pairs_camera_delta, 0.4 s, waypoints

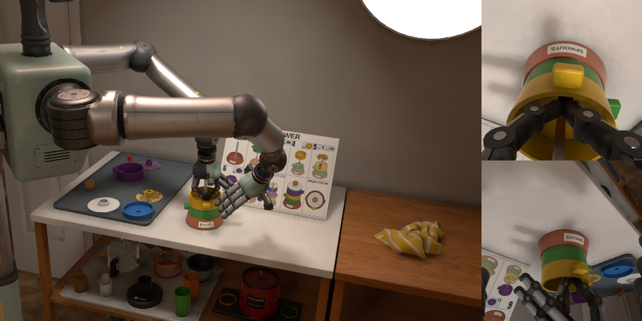R 4 131 1645, -37 58 73, -80 19 -56, 126, tips 0 -75 145, 23 74 147, 0 74 147, -23 74 147. L -115 120 1785, -4 84 54, -99 4 -13, 0, tips 0 9 145, 23 -102 129, 0 -5 147, -23 -103 129. Base. Camera 937, 6 -92 -39

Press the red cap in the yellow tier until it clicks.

R: position x=+0 y=+0 z=+0 rotation rx=-0.1 ry=+0.0 rz=+0.0 thumb thumb_x=+0 thumb_y=+0 thumb_z=+0 index index_x=+0 index_y=+0 index_z=+0 middle middle_x=+0 middle_y=+0 middle_z=+0 ring ring_x=+0 ring_y=+0 ring_z=+0 | L: position x=-2 y=+8 z=+3 thumb thumb_x=+0 thumb_y=-21 thumb_z=-12 index index_x=+0 index_y=+10 index_z=+9 middle middle_x=+0 middle_y=+33 middle_z=-21 ring ring_x=+0 ring_y=+10 ring_z=+9 | base forward=+0 left=+0 turn_left=+0.0
